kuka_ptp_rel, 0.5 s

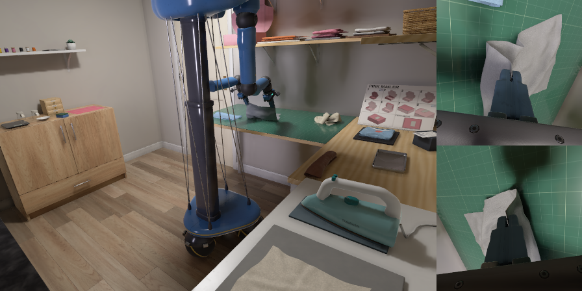R joints -13 -3 99 -7 -67 -75, 517 -138 940, 50 0 -87, -87 0 -50, 2. L joints -21 -1 97 -11 -68 -68, 517 93 941, 50 0 -87, 87 0 50, 2. Torso joints 840. Base. Camera -1202 -1094 1380, 70 62 -36, 65 -76 -6

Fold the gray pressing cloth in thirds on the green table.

R: PTP_REL {A1 -0.63, A2 -2.41, A3 -3.17, A4 1.92, A5 -3.43, A6 0.48}
R: GRIP(5.0)
L: PTP_REL {A1 -1.33, A2 -2.28, A3 -3.18, A4 2.87, A5 -3.19, A6 1.11}
L: GRIP(4.6)
